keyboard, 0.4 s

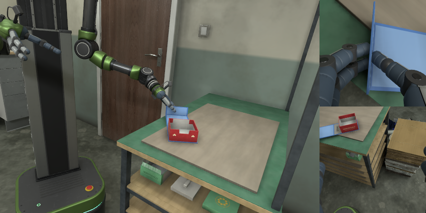R -380 79 673, 85 50 -15, -17 0 -98, 126, tips 0 -75 146, 12 74 147, -12 74 147. L 102 349 976, 71 70 -11, 1 -17 -98, 0, tips 0 5 145, 12 -10 146, -12 -9 147. Base. Camera 390, 3 33 94, 100 -9 0

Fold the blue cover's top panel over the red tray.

L> r9 s1 index 0 1 -1
